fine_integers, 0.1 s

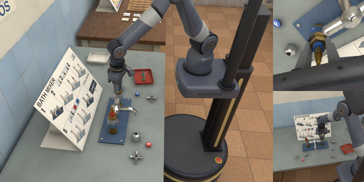R 495 209 949, 0 0 -100, 38 93 0, 30. Base. Camera 430 1111 1732, -2 -75 -66, -100 1 2
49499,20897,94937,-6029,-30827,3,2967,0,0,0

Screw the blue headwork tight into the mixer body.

49487,20893,94946,-6242,-30782,16,0,4,0,-1
